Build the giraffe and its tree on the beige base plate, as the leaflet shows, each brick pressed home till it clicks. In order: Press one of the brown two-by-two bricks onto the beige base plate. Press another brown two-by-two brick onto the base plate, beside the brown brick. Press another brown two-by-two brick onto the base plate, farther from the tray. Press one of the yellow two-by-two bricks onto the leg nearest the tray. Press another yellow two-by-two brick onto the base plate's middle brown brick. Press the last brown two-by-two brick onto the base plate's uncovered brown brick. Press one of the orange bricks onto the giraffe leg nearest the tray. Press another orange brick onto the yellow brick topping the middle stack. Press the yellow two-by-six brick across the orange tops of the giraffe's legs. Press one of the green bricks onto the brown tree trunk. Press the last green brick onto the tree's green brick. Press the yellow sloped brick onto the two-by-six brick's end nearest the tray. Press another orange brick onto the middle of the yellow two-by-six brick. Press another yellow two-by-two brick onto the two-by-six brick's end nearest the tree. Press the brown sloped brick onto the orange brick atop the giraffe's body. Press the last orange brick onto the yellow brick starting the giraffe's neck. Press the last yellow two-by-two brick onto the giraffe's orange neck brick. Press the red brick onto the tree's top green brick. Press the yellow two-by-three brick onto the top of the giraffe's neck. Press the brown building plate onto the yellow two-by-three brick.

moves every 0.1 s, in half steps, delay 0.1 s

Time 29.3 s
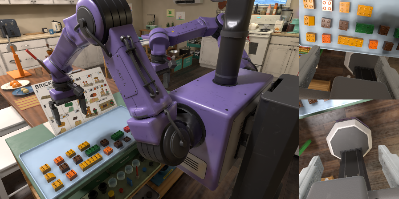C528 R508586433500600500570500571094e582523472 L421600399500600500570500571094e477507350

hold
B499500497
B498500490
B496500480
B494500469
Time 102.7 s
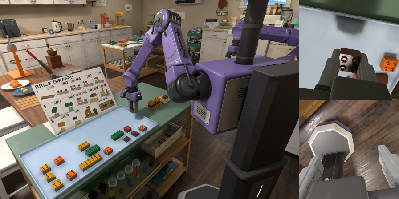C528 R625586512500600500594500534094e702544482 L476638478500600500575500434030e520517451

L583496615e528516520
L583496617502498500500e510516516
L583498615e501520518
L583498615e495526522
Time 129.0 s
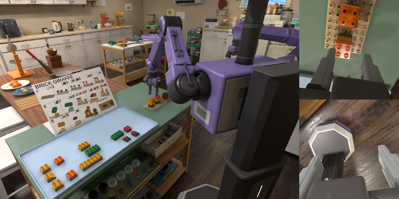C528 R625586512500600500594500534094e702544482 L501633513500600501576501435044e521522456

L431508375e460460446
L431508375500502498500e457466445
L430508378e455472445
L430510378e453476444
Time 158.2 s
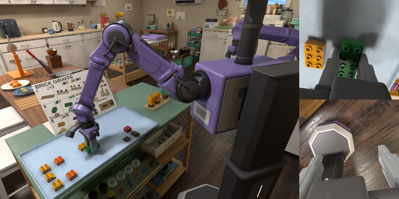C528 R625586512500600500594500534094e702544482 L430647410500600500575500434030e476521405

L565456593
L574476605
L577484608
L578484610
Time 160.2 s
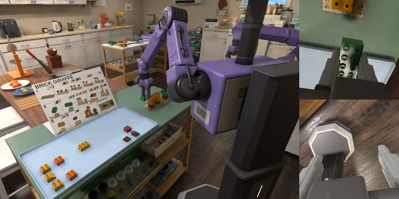C528 R625586512500600500594500534094e702544482 L493627500500600499575500434030e525514449

L578498612e497538538
L578500612e492544541
L576500613502498500500e491552546
L576500613e491560548
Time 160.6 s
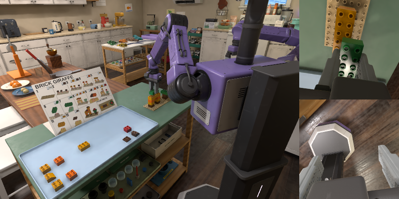C528 R625586512500600500594500534094e702545482 L506627519500600499575499434030e527521456

L576502611e492570550
L572506606e496580550
L565512595e500586549
L547520571e498576540
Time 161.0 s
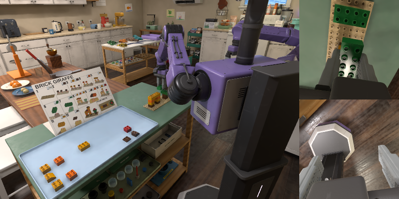C528 R625586512500600500594500534094e702545482 L519627538500600499576499435030e525532464

L527528543e496556526
L511522518e497530513
L501512506e499512504
Le500502500
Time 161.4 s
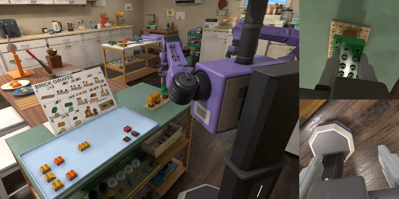C528 R625586512500600500594500534094e702544482 L526631547500600500576499435030e525543470

hold
hold
hold
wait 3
L500512500
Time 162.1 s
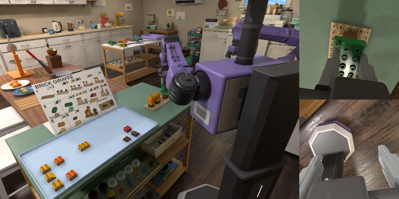C528 R625586512500600500594500534094e702545482 L526631547500600500576500435030e525544470

L500522498
L500528498
L500524498500500502500
L500516500
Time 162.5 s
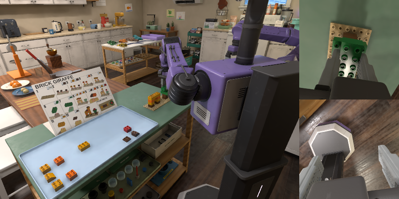C528 R625586512500600500594500534094e702545482 L526634547501600500576500435030e525545470

L500512500
L500510500
L500510500
L500512500
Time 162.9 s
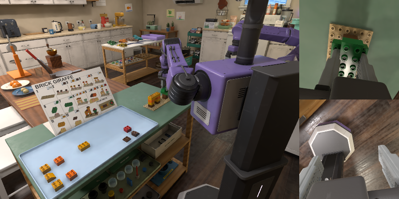C528 R625586512500600500594500534094e702545482 L526637547500600500576500435030e526546471

L500514500
L500520500498500500500
L500524500
hold
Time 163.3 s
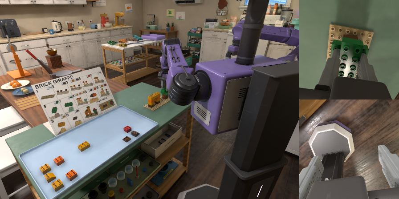C528 R625586512500600500594500534094e702545482 L526637547499600501576501435030e526547471

hold
hold
hold
L500510500
L500502500500500498514
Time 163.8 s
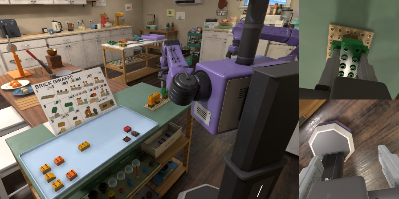C528 R625586512500600500594500534094e702545482 L526638547499600500576500435030e526548471

L500500500
hold
hold
hold
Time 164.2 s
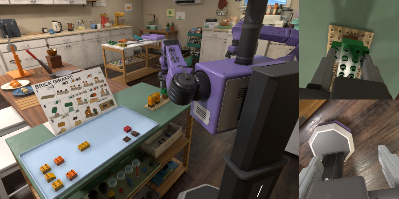C528 R625586512500600500594500534094e702545482 L526638547500600500576499435044e525548471

hold
hold
L498480499
L494458493500498502500
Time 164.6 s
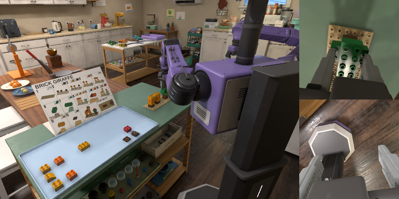C528 R625586512500600500594500534094e702545482 L526638547500600500576500435044e525548471

L481438476500490502500
L465440451500482500500
L449458428500470500500
L437480415500460498500
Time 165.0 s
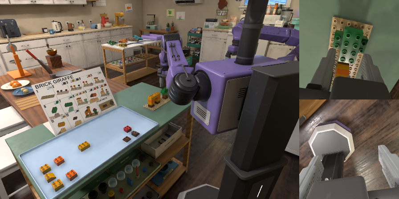C528 R625586512500600500594500534094e702545482 L523630544499600500579501438044e525539468

L434498410500454498500
L431504408498452499500
L431504408498452500500
L431504408498452500500
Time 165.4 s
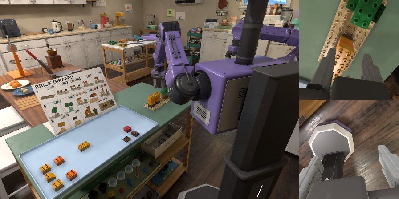C528 R625586512500600500594500534094e702545482 L513627529500600501591500460044e521526459

L433504408500452500500
L431504408500452500500
L431506408498452500500
L431506408498454500500
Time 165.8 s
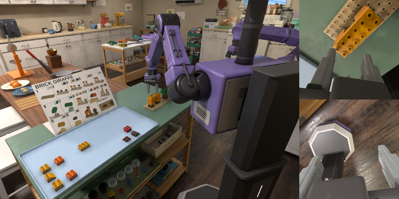C528 R625586512500600500594500534094e702545482 L501628514500600501599500487044e518518452

L433508408498454500500
L433506408500452500500
L433508408498452500500
L431508408498452500500
